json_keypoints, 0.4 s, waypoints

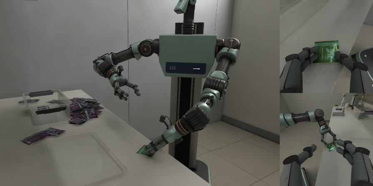R 492 -219 207, 52 74 -42, 82 -57 0, 52, tips 0 -35 146, 12 34 146, -12 34 146. L 614 -93 20, -9 -73 -68, -96 25 -14, 45, tips 0 32 146, 12 -30 147, -12 -30 147. Camera 1432 64 477, -94 -24 -26, -25 97 0
{"right": {"points": [429.5, -307.6, 257.2, 462.5, -197.9, 206.5, 521.4, -239.2, 206.6], "thumb": [0.0, -34.9, 145.5], "index": [11.5, 34.2, 146.3], "middle": [-11.5, 34.2, 146.3]}, "left": {"points": [625.0, -6.1, 101.6, 582.9, -85.4, 15.6, 645.0, -101.4, 24.4], "thumb": [0.0, 31.5, 145.7], "index": [11.5, -30.3, 146.7], "middle": [-11.5, -30.3, 146.7]}}

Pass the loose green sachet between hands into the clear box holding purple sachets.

{"right": {"points": [430.1, -307.6, 257.4, 463.0, -197.9, 206.5, 522.3, -239.4, 206.8], "thumb": [0.0, -34.6, 145.5], "index": [11.5, 34.3, 146.2], "middle": [-11.5, 34.3, 146.2]}, "left": {"points": [625.2, -5.7, 100.5, 590.2, -86.5, 15.2, 637.9, -99.7, 22.9], "thumb": [0.0, 23.3, 145.7], "index": [11.5, -22.8, 146.7], "middle": [-11.5, -23.1, 146.7]}}
